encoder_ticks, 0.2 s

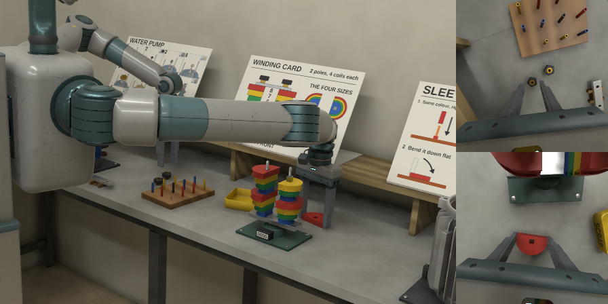R joints 88 28 -106 68 -85 74 35, 740 -233 16, 0 0 -100, -8 100 0, 79. L joints 106 47 -125 108 94 -65 153, 574 293 60, 0 0 -100, -100 -10 0, 43. Torso joints 674. Base. Camera -483 -1405 707, 58 76 -29, 80 -60 5
3050,2367,846,2817,1077,2888,2441,79,3260,2579,629,3280,3117,1305,3790,43,674,0,0,2048

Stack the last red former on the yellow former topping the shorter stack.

3050,2367,846,2814,1079,2890,2439,69,3259,2579,629,3280,3117,1305,3790,43,674,0,0,2048
